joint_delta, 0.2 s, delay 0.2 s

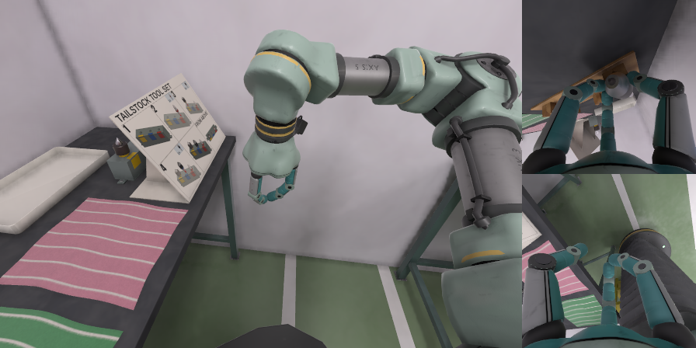R joints 114 43 -89 123 -114 115 42, 417 -177 180, 17 -1 -99, -99 0 -17, 24, tips 0 -43 146, 7 4 147, -8 4 147. L joints 84 77 -90 48 -75 73 10, 514 679 39, 57 -22 -79, 36 93 0, 25, tips 0 38 147, 9 -7 147, -8 -8 147. Torso joints 298. Base. Camera 105 -31 487, 74 -31 -60, -39 -92 0

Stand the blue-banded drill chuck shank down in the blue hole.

R500499500499500500500499t500500501i499500499m501501500 L500491500477502511484485t500483495i497512495m499515496 B500500500
